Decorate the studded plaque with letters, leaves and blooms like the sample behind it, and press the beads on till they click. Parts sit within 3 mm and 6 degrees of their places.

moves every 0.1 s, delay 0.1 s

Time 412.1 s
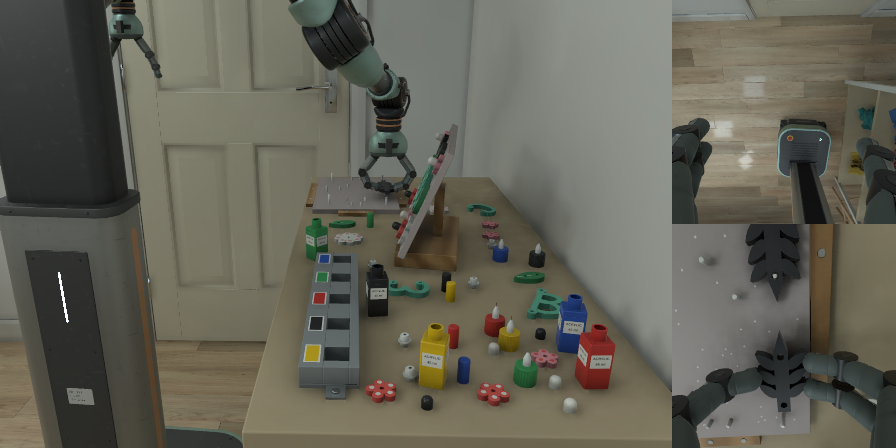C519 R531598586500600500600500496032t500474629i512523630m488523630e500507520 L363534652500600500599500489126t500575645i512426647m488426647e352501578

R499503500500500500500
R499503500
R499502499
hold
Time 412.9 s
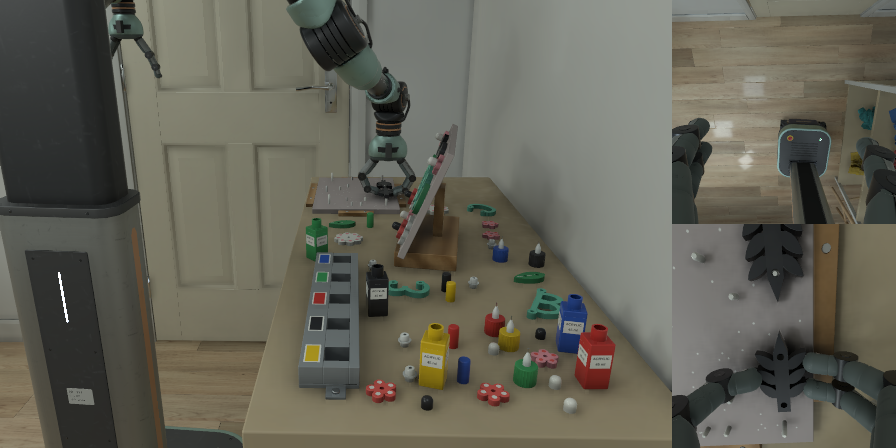C519 R530601586499600500600501496032t500474629i512523630m488523630e499507521 L363534652500600500599500489126t500575645i512426647m488426647e352501578

R499504499
R499502499
hold
hold
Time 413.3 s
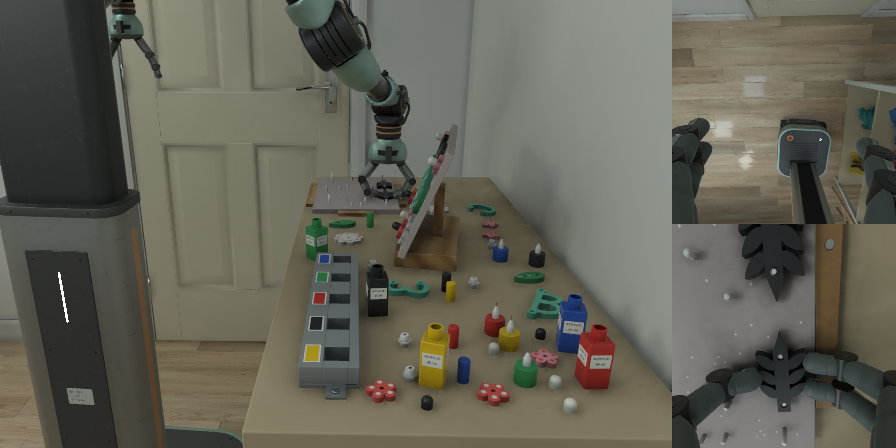C519 R530602586499600500600501496032t500474629i512523630m488523630e498508523 L363534652500600500599500489126t500575645i512426647m488426647e352501578

R499498499t500503499m500498499
Rt500501500i500499500m500499500
Rt500499500i500501500m500501500
Rt500498500i500502500m500502500
Rt500496500i500504500m500504500
Rt500496500i500504500m500504500
Rt500498500i500504500m500504500
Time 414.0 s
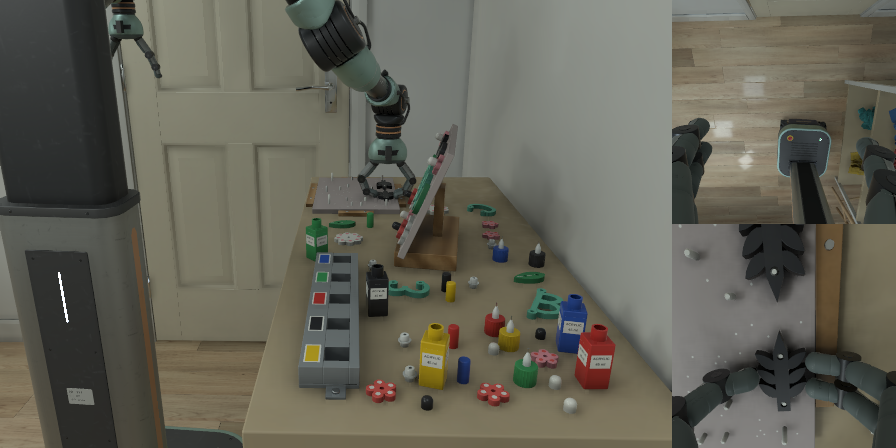C519 R530602586499600500600501496038t500471630i512526631m488525630e498508523 L363534652500600500599500489126t500575645i512426647m488426647e352501578

R499498499
R499494499
R499489499500499500500
R501480499499494500500
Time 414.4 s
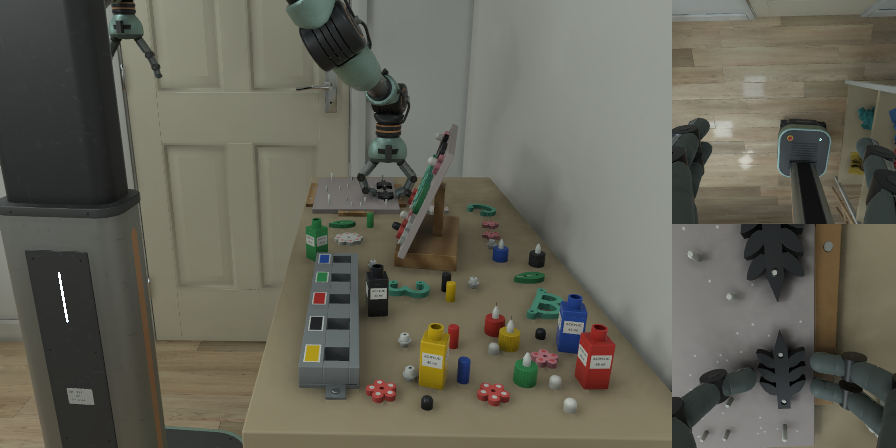C519 R531601586499600500600501496042t500469630i512529631m488528630e499507522 L363534652500600500599500489126t500575645i512426647m488426647e352501578

R504470498500488500500
R514461494500477500500
R523457489500467500500
R531457488500460500500
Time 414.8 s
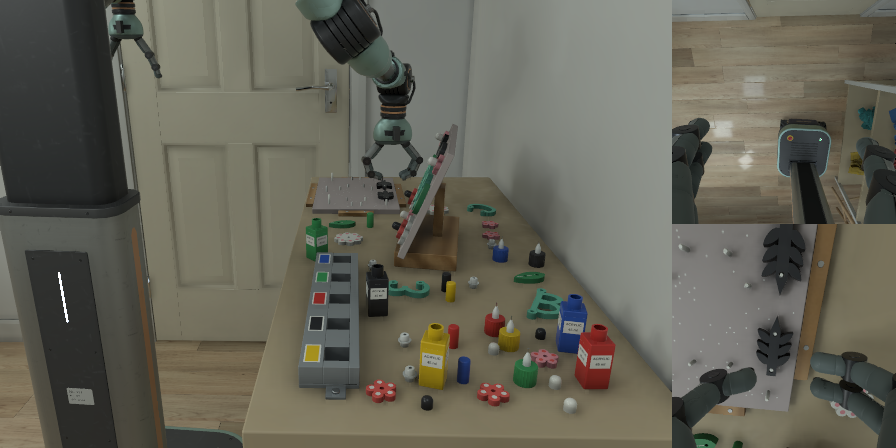C519 R534589585500600499598500520042t500469630i512529631m488529630e504504516 L363534652500600500599500489126t500575645i512426647m488426647e352501578

R535461487500457500500 L499499499
R535467488500457500500
R533471490500457500500
R531473492500456500500
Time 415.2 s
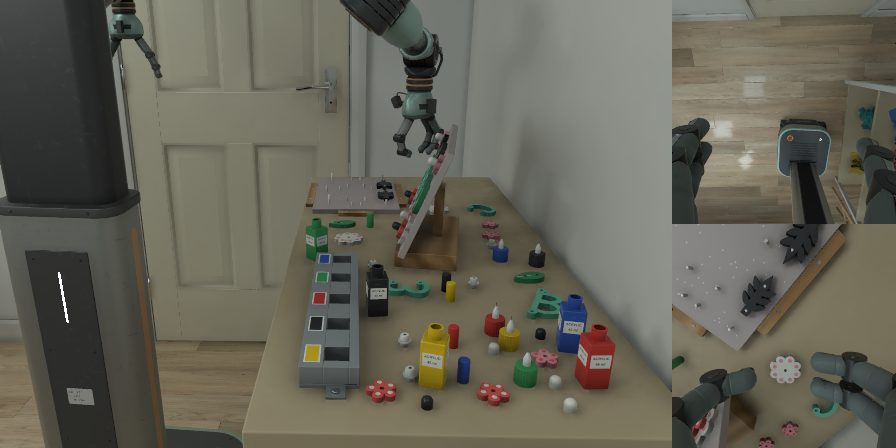C519 R549574580500600500570500572042t500469630i512529631m488529630e517492511 L363534652500600500599500489126t500575645i512426647m488426647e352501578

R528476494500455500500
R524480496500456500500
R520484498500457500500
R514489498500463500500
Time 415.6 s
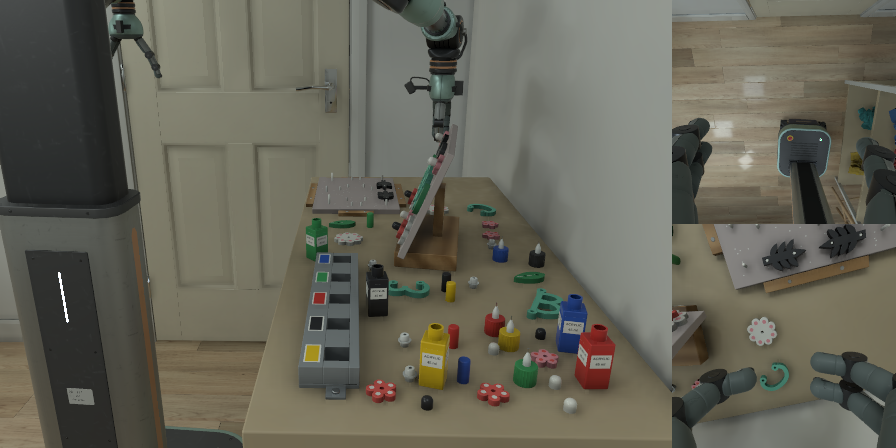C519 R560565578500600500515500599042t500469630i512529631m488529630e523483511 L363534652500600500599500489126t500575645i512426647m488426647e352501578

R509491499500469500500
R504495499500479500500
R501497499500487500500
R499498499500494499500
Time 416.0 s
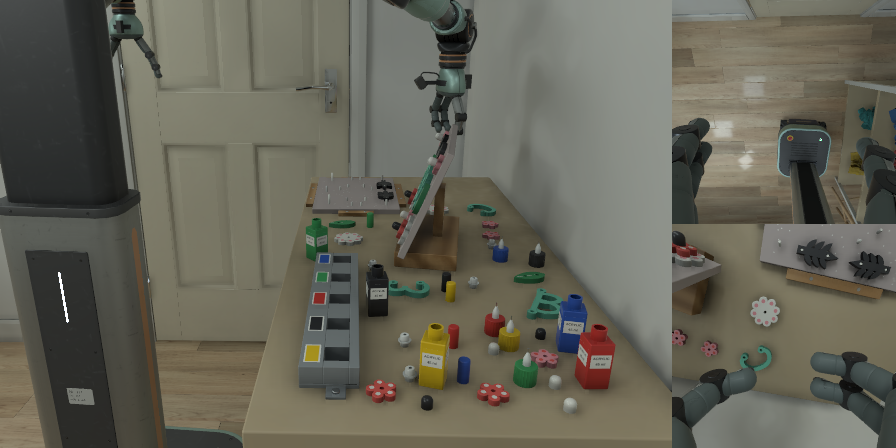C519 R564563578500600500476500597042t500469630i512529631m488529630e524481513 L363534652500600500599500489126t500575645i512426647m488426647e352501578

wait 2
R499499498500500500500
hold
R499498499
B499500500
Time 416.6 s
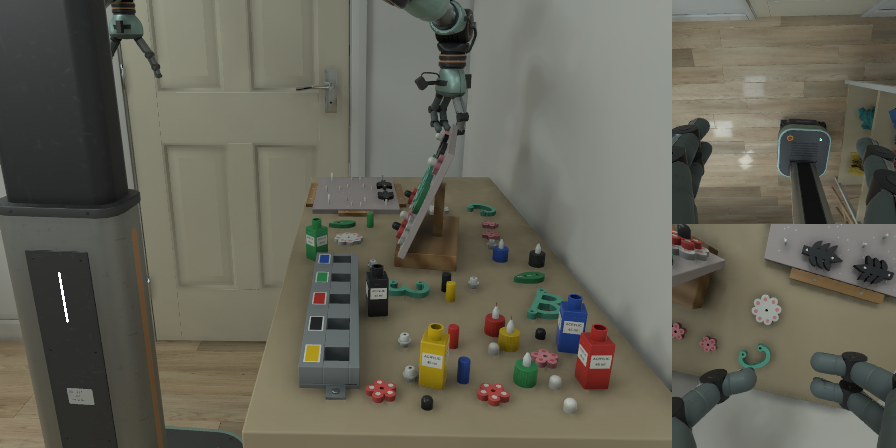C519 R564563578500600500472500596042t500469630i512529631m488529630e524481512 L363534652500600500599500489126t500575645i512426647m488426647e352501578

B493496500
B482490501
B468483501
B457477501
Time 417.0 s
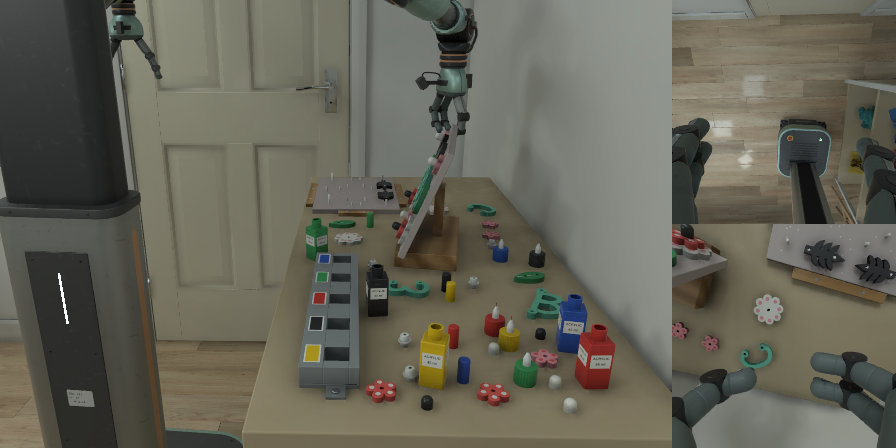C519 R565563576500600499472501596042t500469630i512529631m488529630e526481509 L363535650500600499599500490126t500575645i512426647m488426647e353501574

B449473501
B444470502
B445471502
B449472502
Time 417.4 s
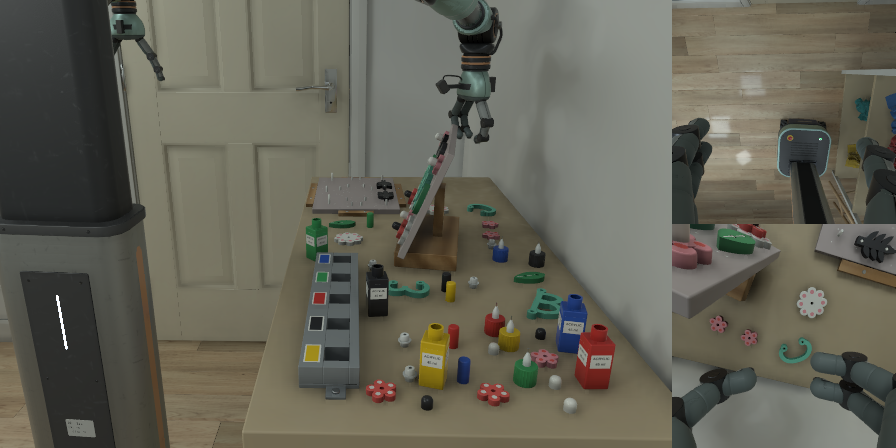C519 R574562554500600500472500596042t500469630i512529631m488529630e534481489 L372533627500600500599500490126t500575645i512426647m488426647e361502553

B457476501
R497499503 B468482501
B480489501
B491496501
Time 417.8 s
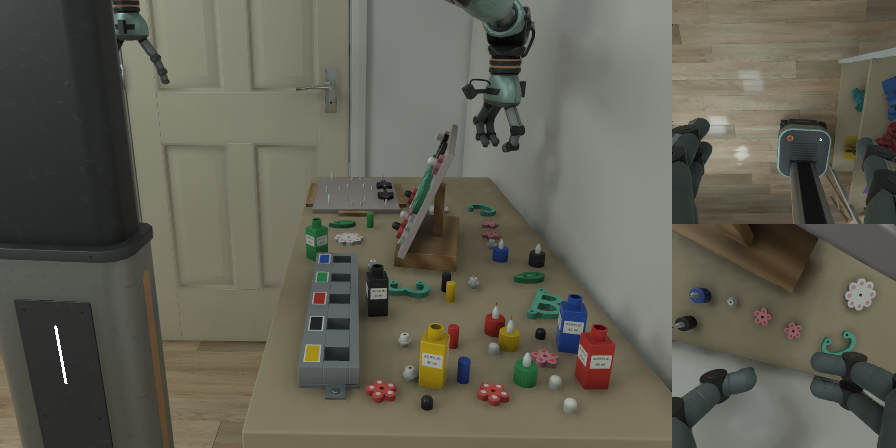C519 R582563535500600500472500596042t500469630i512529631m488529630e542481470 L380533607500600500600500490126t500575645i512426647m488426647e369501534

hold
hold
hold
hold
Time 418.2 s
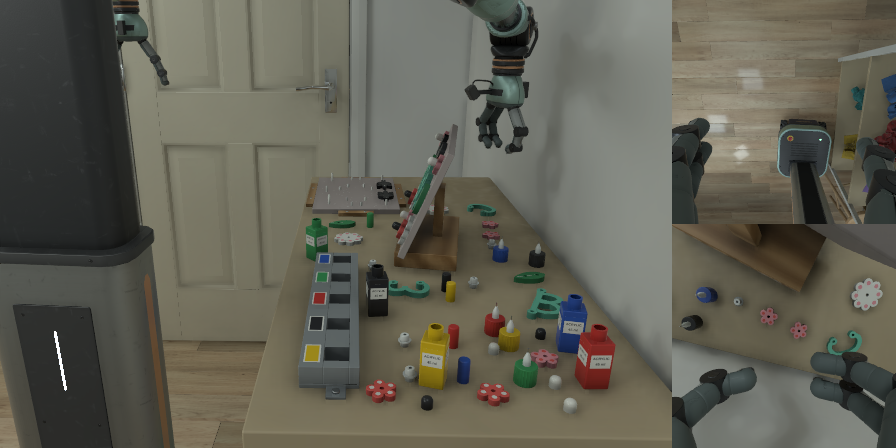C519 R582562534500600500471500596042t500469630i512529631m488529630e543481468 L379534606500600500600500491126t500575645i512426647m488426647e369501531

hold
hold
hold
hold
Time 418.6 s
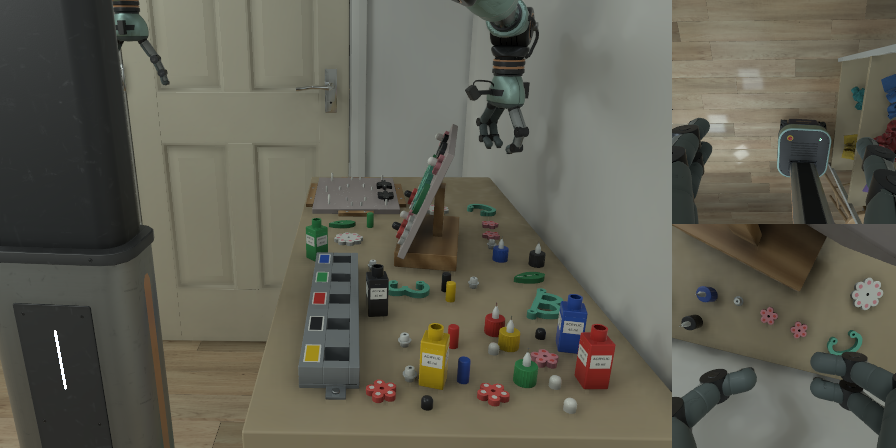C519 R583563534500600500472500596042t500469630i512529631m488529630e543481468 L380534605500600500600500491126t500575645i512426647m488426647e370501531

hold
R498499499t500503500i500499500m500499500
R500501494t500504500
R502505488t500506499i500497499m500497499
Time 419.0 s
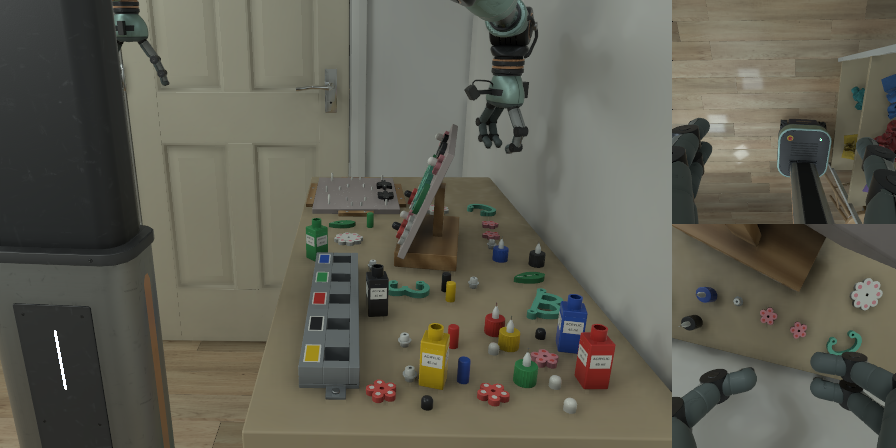C519 R582563534500600500471500596042t500470630i512529631m488528630e543481468 L380534606500600499600500491126t500575645i512426647m488426647e370501531

R503511479t500501500i500499500m500499500
R503517471t500502499i500498499m500498499
R503522461t500498501i500500501m500500501
R502526452t500498500
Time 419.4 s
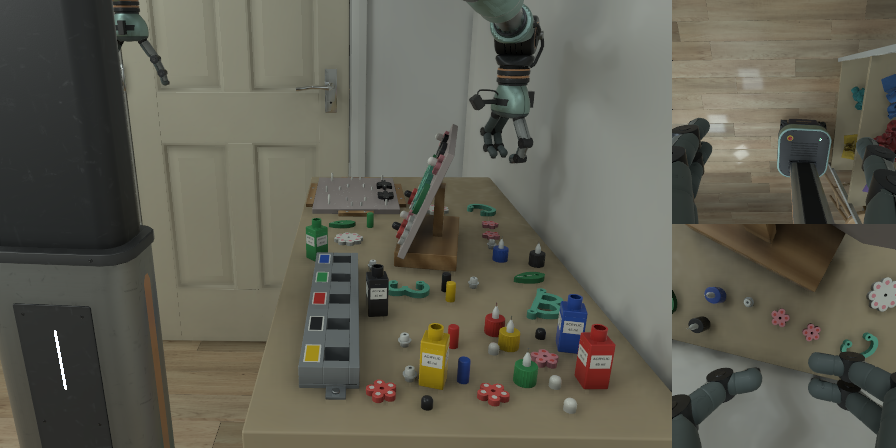C519 R584568527500600500472500596036t500474629i512527630m488527630e544480464 L380534606500600500600500491126t500575645i512426647m488426647e370501531

R502528445
R500528443500499500500t500499500
R498527443
R497526444
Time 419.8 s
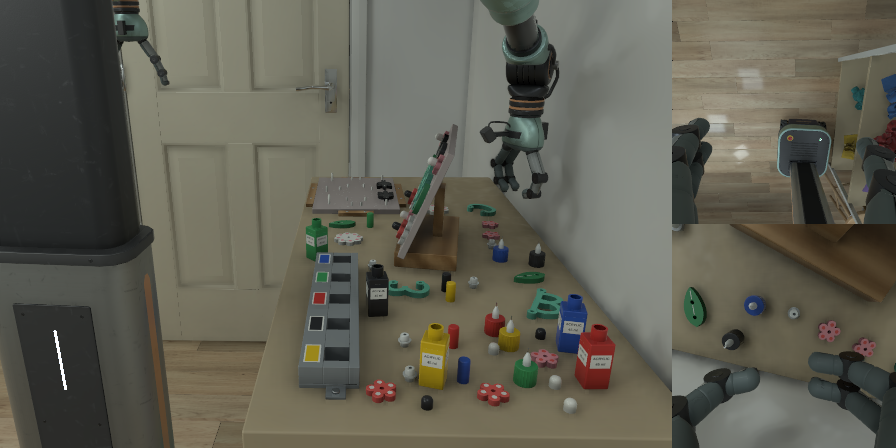C519 R585579506500600500471500596038t500472629i512527631m488527631e545475454 L380534606500600500600500491126t500575645i512426647m488426647e370501531

R496527445
R495527447
R495526457
R496523468
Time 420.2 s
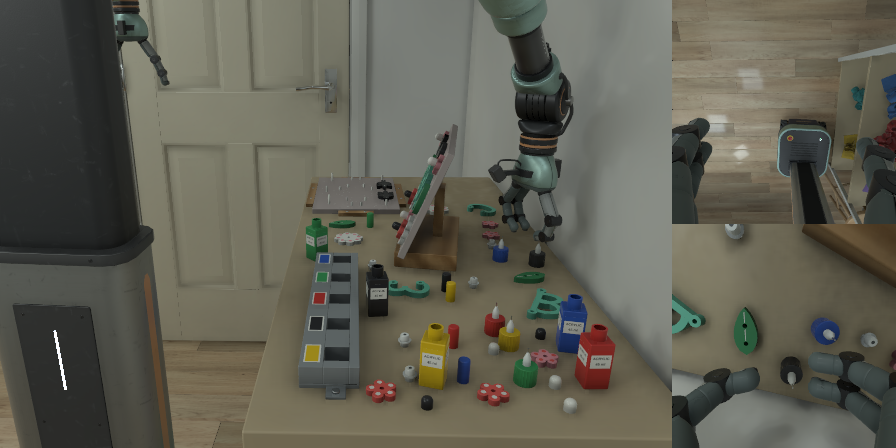C519 R583591483500600500471500596038t500472629i512527631m488527631e542476445 L380534606500600500600500491126t500575645i512426647m488426647e370501531

R497518481
R499511492
hold
R499501499
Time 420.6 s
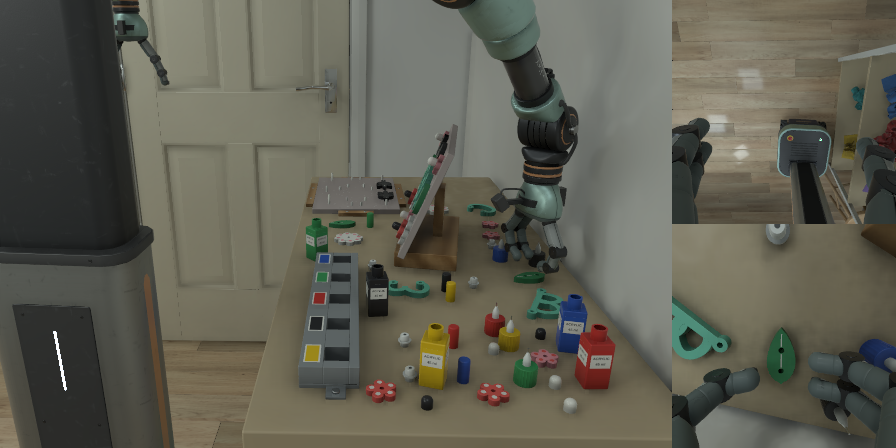C519 R583599474500600500471500596038t500472629i512527631m488527631e538482444 L380534606500600500600500491126t500575645i512426647m488426647e370501531

hold
L499499498
R499499499
R499502499
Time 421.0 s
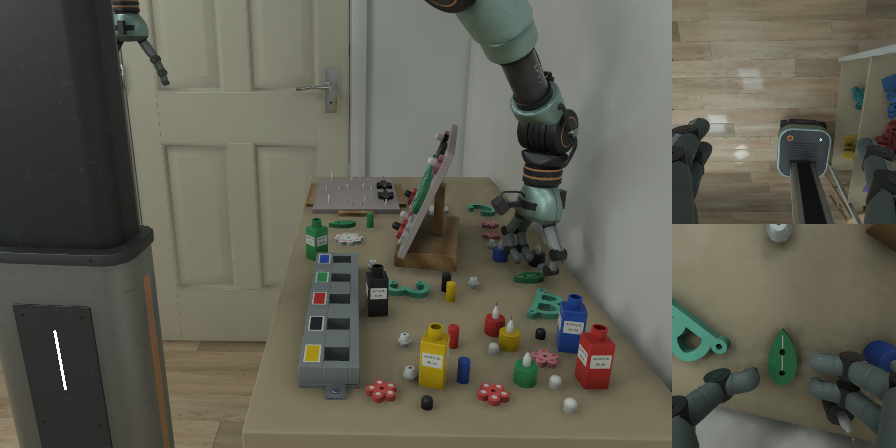C519 R583600474500600500471500596038t500472629i512527631m488527631e537483444 L380534606500600500600500491126t500575645i512426647m488426647e370501531

R499506498
R499510498501500500500
R498511498
R498508499
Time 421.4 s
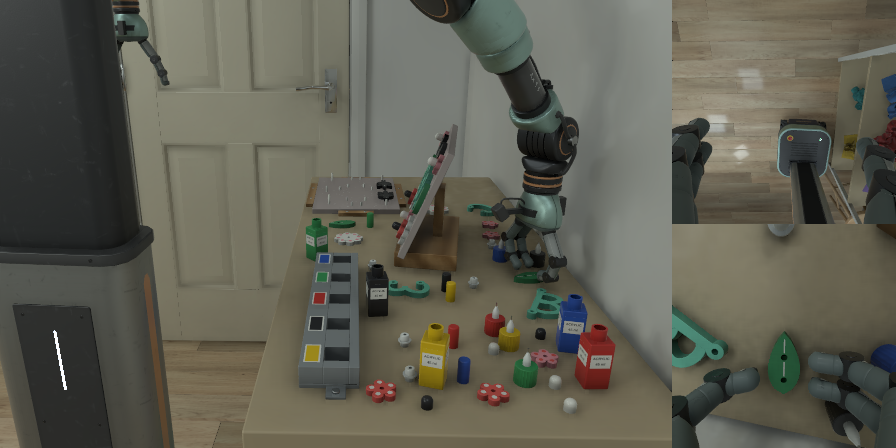C519 R583603474500600500471500596038t500472629i512527631m488527631e535486445 L380534606500600500600500491126t500575645i512426647m488426647e370501531

R498505499
hold
R499500499
hold
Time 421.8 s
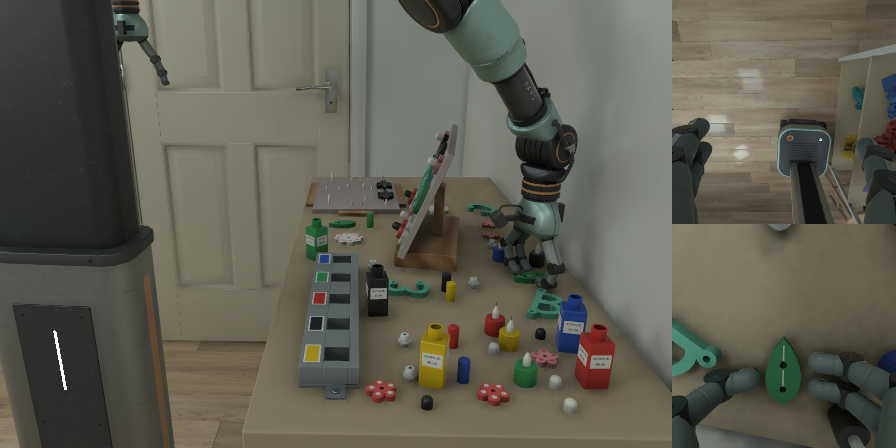C519 R582605474500600500471500596038t500472629i512527631m488527631e534489447 L380534606500600500600500491126t500575645i512426647m488426647e370501531

hold
Rt500504500i500495500m500496500
Rt500505500m500495500
Ri500495500m500495500
Rt500503500i500495500m500495500
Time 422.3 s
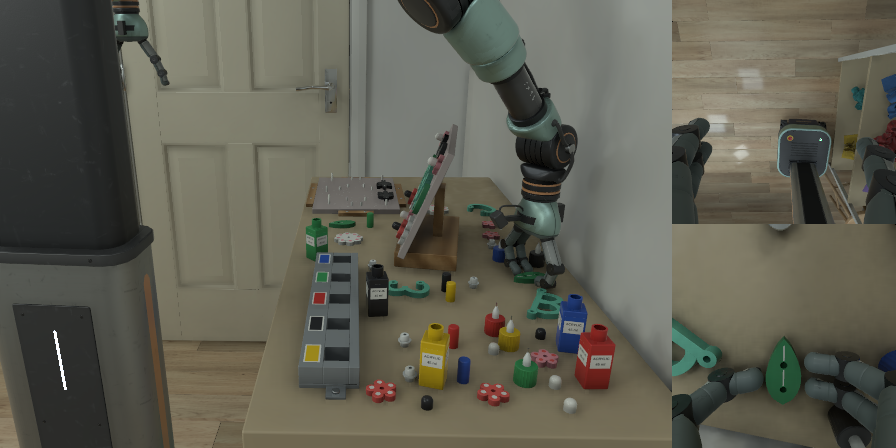C519 R582605474500600500471500596031t500476629i512523631m488523631e534489447 L380534606500600500600500491126t500575645i512426647m488426647e370501531

Rt500502500i500495500m500495500
Rt500502500i500495500m500495500
Rt500503500i500495500m500495500
Rt500499500i500499500m500499500
Rt500501499i500499499m500499499
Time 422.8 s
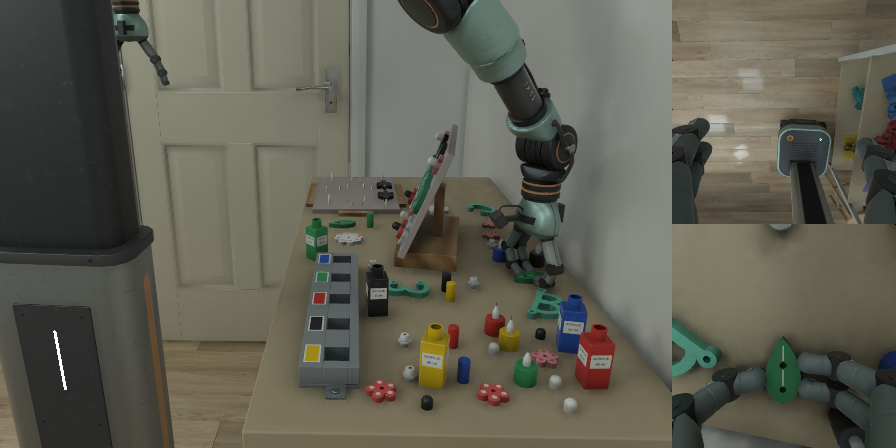C519 R582605474500600500471500596024t500478630i512518631m488518631e534489447 L380534606500600500600500491126t500575645i512426647m488426647e370501531

Rt500503498i500498498m500498498
hold
R499495499t500505498i500497499m500496499
R500491500500501500500
R500482501500505500500
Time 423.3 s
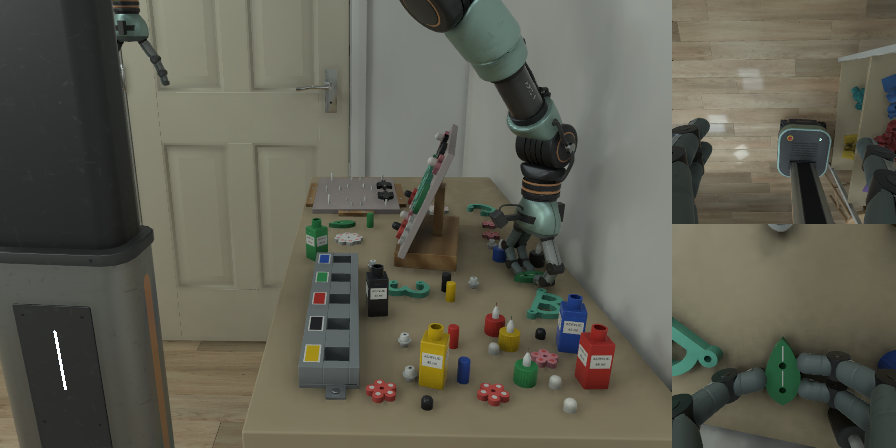C519 R582605474500600500471500596023t500478629i512518630m488518630e534489447 L380534606500600500600500491126t500575645i512426647m488426647e370501531

R499476504500510500500t500504499
R498472511500518500500i500496499
R498472521500527500500
R498476533500535500500
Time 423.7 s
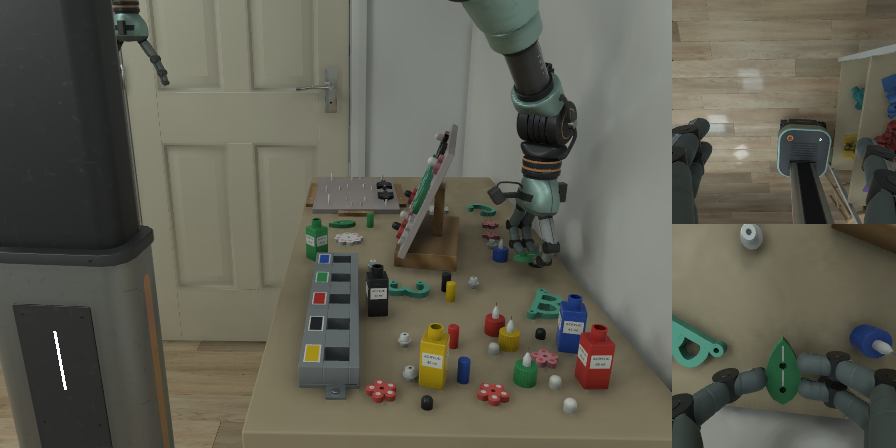C519 R582595477500600500490500599023t500478629i512518631m488518631e539480443 L380534606500600500600500491126t500575645i512426647m488426647e370501531

R498480542500540500500
R498484550501542500500
R498487554501544500500
R498489555500545500500
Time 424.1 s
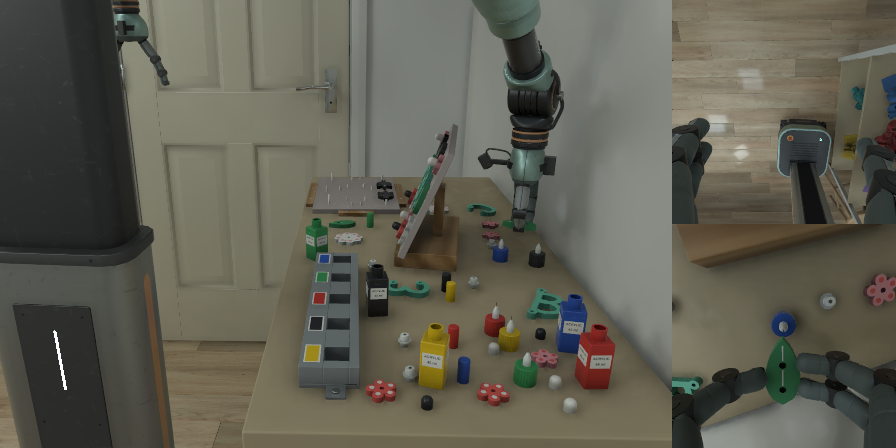C519 R582588496500600500544500590023t500478629i512517631m488518631e542477448 L380534606500600500600500491126t500575645i512426647m488426647e370501531

R498489556500545500500
R497487557501544500500
R496486556501544500500
R496484557500545500500
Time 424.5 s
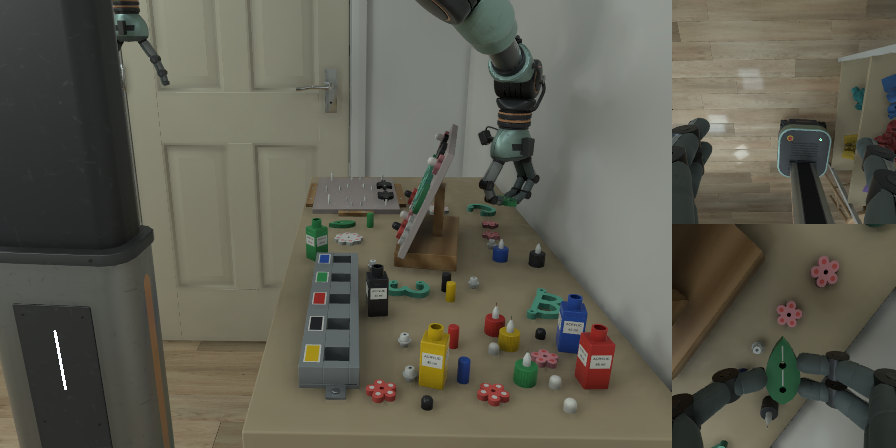C519 R582584519500600500589500546023t500478629i512517631m488518631e539487461 L380534606500600500600500491126t500575645i512426647m488426647e370501531

R496483554500544500500
R496482553500545499500
R496482548500543499500
R496486536500537500500
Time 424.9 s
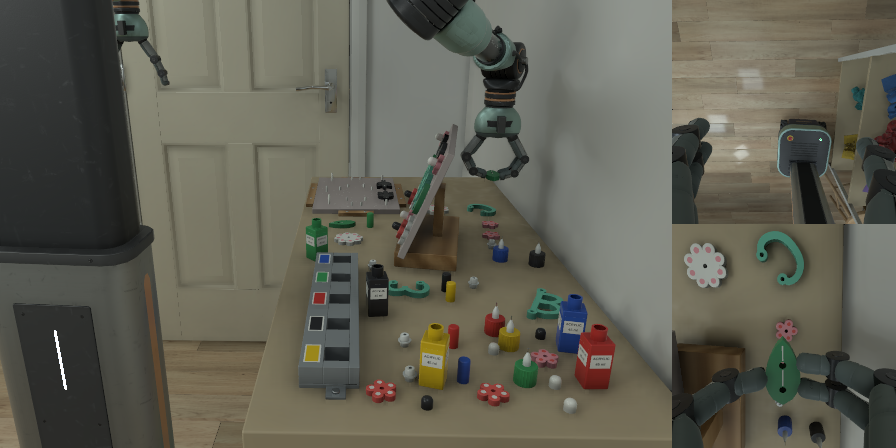C519 R581577542500600500599500484023t500478629i512517631m488518631e534492480 L380534606500600500600500491126t500575645i512426647m488426647e370501531

R497489525501530500500
R498493513501521499500
R499496504500513499500
R499498500
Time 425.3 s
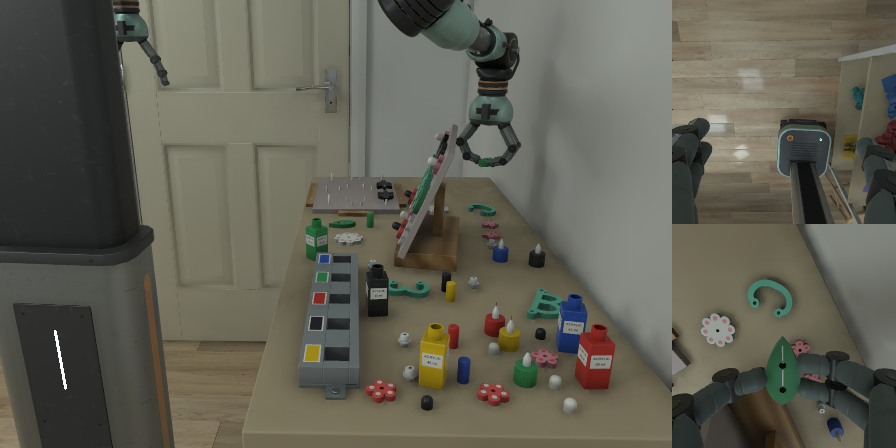C519 R580574552500600500585500448023t500478629i512517631m488518631e531491492 L380534606500600500600500491126t500575645i512426647m488426647e370501531

R499498499500502500500
hold
hold
hold
hold
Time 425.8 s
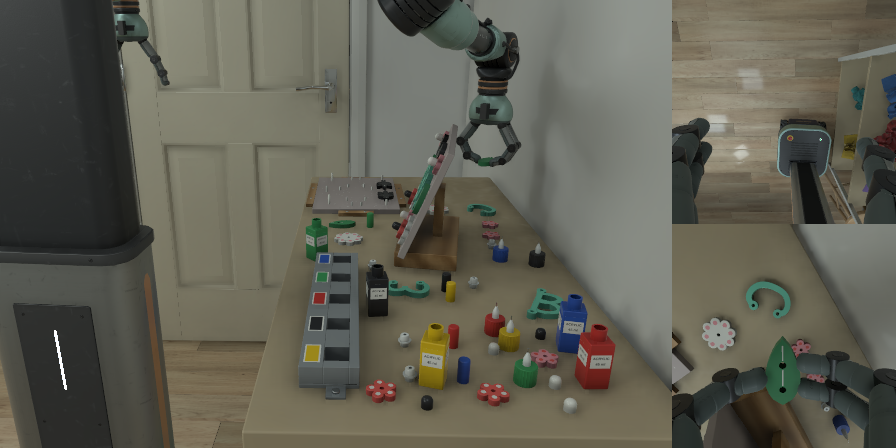C519 R580574552500600500584500445023t500478629i512517631m488518631e531491493 L380534606500600500600500491126t500575645i512426647m488426647e370501531

R498498498
hold
hold
hold
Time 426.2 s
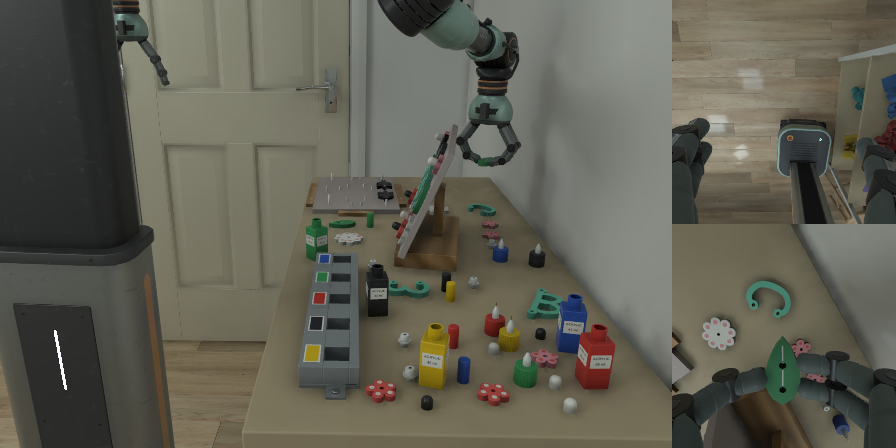C519 R580574552500600500584500445023t500478629i512517631m488518631e531491493 L380534606500600500600500491126t500575645i512426647m488426647e370501531

B502501500
B507504502
B516509503
B525514505
B534519507
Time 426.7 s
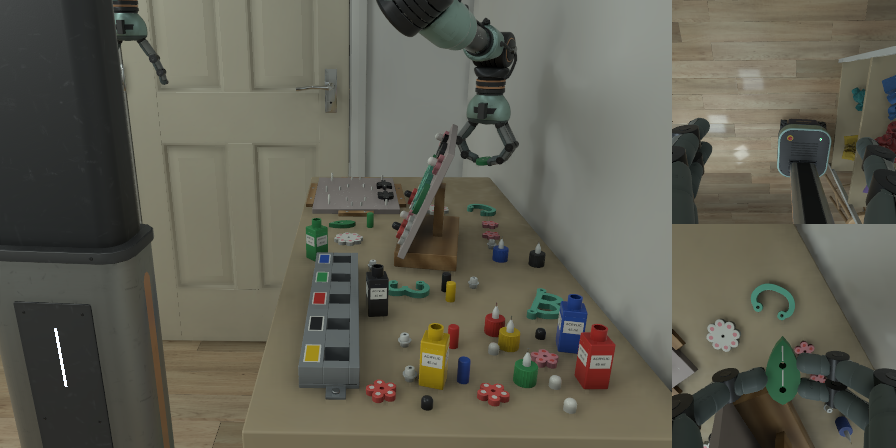C519 R579574554500600500584500446023t500478629i512517631m488518631e530491496 L379533607500600500600500491126t500575645i512426647m488426647e368501534

B541524510
R497499501 B547527510
B553531511
B557533512
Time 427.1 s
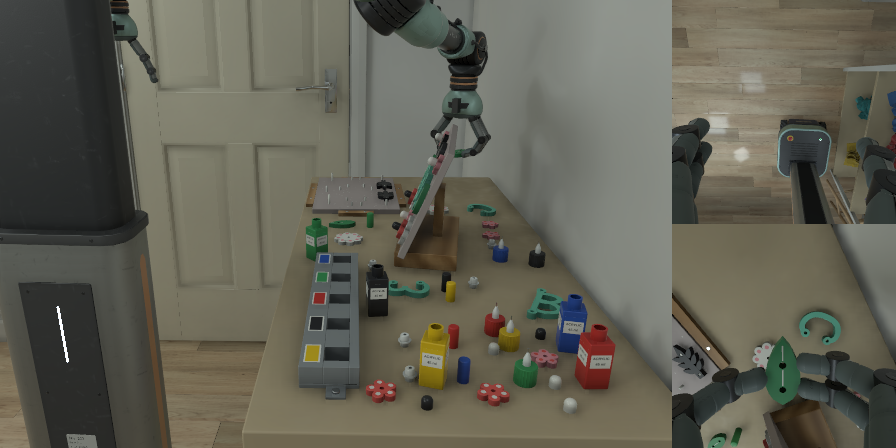C519 R568574576500600500585500448023t500478629i512517631m488518631e521492516 L367534625500600500600500493126t500575645i512426647m488426647e358501550

B559534514
B562536514
B564537514
B562536513
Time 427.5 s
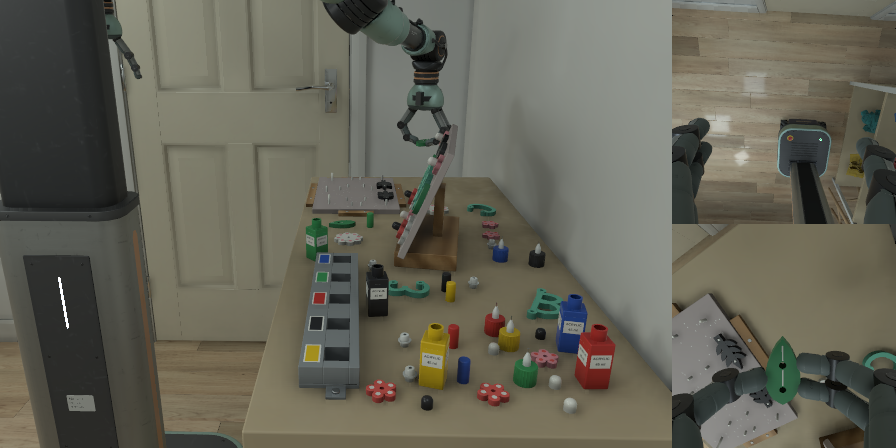C519 R552574608500600500587500451023t500478629i512517631m488518631e507492546 L349534648500600500600500497126t500575645i512426647m488426647e343501573

B560535514
B557533513
B554531512
B548528510
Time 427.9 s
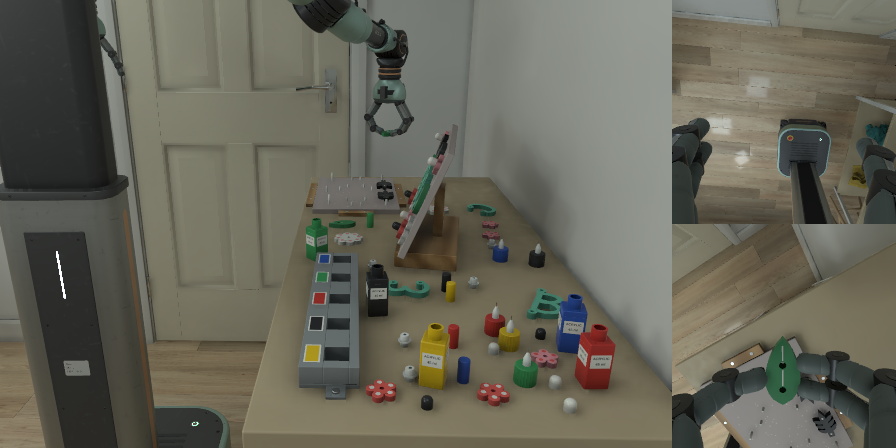C519 R533574640500600500589500454023t500478629i512517631m488518631e491492575 L329534672500600499600500501126t500575645i512426647m488426647e327501596

B542524509
B534520508
B527515506
B519511504
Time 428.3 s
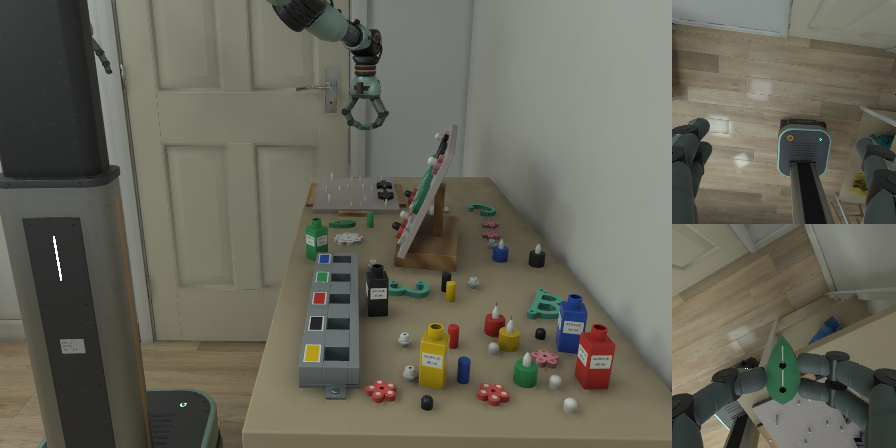C519 R518574663500600500590500457023t500478629i512517631m488518631e477492599 L313534690500600499600500504126t500575645i512426647m488426647e312501615

B509505502
hold
hold
hold
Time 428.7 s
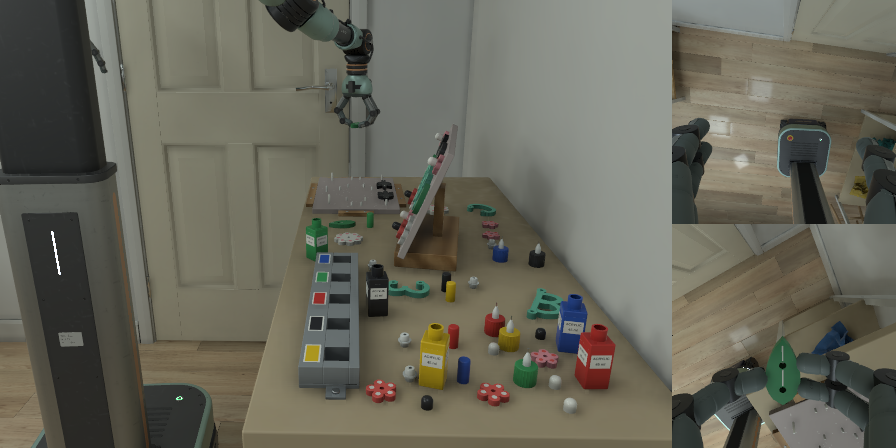C519 R515574668500600500590500457023t500478629i512517631m488518631e476492601 L310534693500600499600500505126t500575645i512426647m488426647e311501617

hold
hold
hold
hold
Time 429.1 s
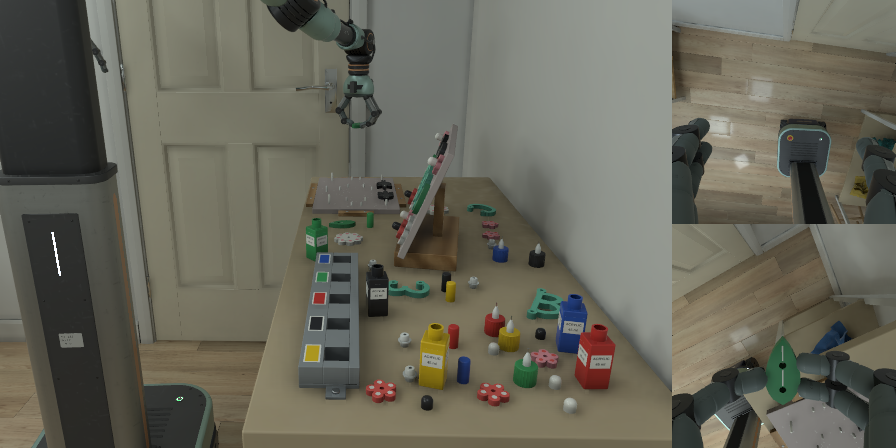C519 R516574667500600500590500457023t500478629i512517631m488518631e476492602 L311534692500600500600500504126t500575645i512426647m488426647e311501617

hold
hold
hold
R498499497500504500500
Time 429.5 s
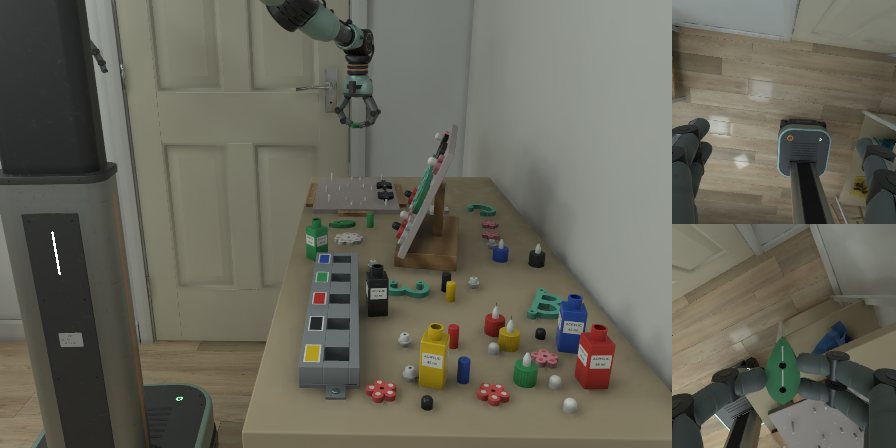C519 R516574667500600500590500457023t500478629i512517631m488518631e476492602 L310534693500600500600500505126t500575645i512426647m488426647e311501617

R497500495500509500500
R495501487500517500500
R493503477500524500500
R493506463500533500500
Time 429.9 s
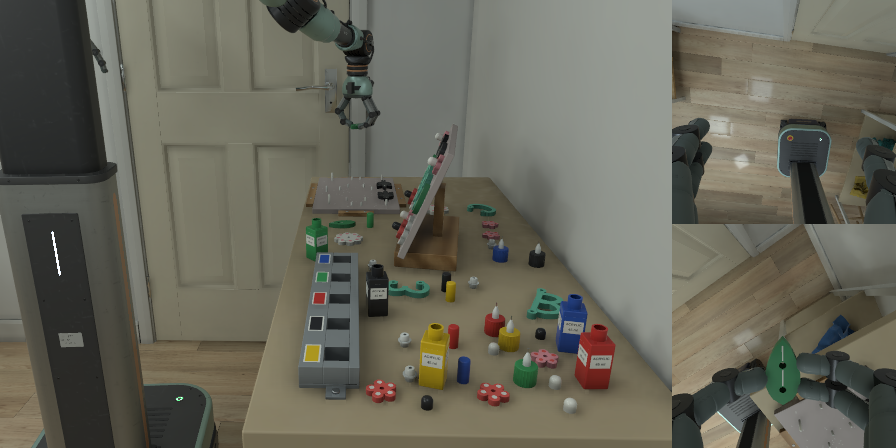C519 R515575665500600500584500446023t500478629i512517631m488518631e477492599 L310534693500600499600500504126t500575645i512426647m488426647e311501617

R492508453500540500500
R494507448500542500500
R496506447500541500500
R499507452500536501500
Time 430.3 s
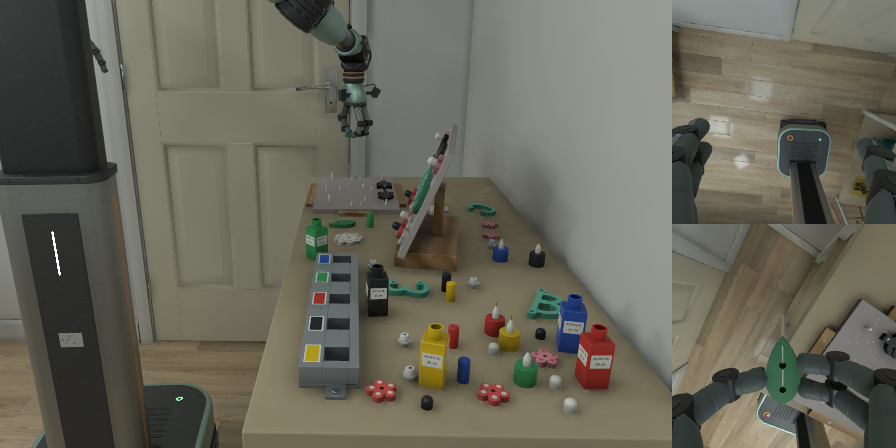C519 R512578648500600499546499411023t500478629i512517631m488518631e484491579 L310534693500600500600500504126t500575645i512426647m488426647e311501617

R502511458500530501500
R503520467500520500500
R503527476500510500500
R502533484500504500500
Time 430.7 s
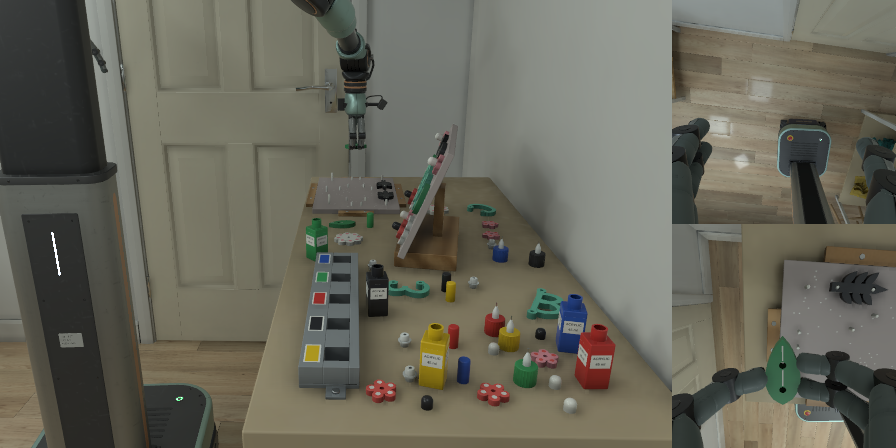C519 R513585629500600500504500400023t500478629i512517631m488518631e488486566 L310534693500600500600500505126t500575645i512426647m488426647e311501618

R501533491500502500500
R500525496
R499515498
R499506499
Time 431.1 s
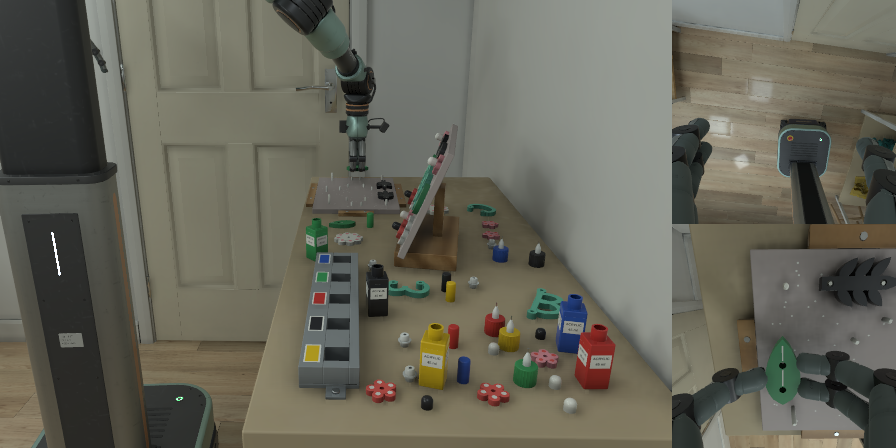C519 R514597626499600500501500400023t500478629i512517631m488518631e483493568 L310534693500600500600500505126t500575645i512426647m488426647e311501618

hold
hold
hold
hold
hold
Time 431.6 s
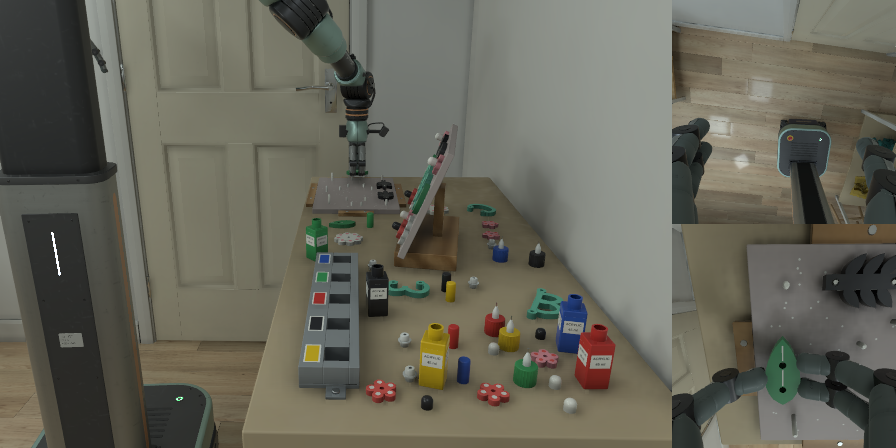C519 R514599626500600499501499400023t500478629i512517631m488518631e481495569 L310534693500600500600500504126t500575645i512426647m488426647e311501618

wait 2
R499500500
R499502500500499500500
R499502500
R499502500
R499502499
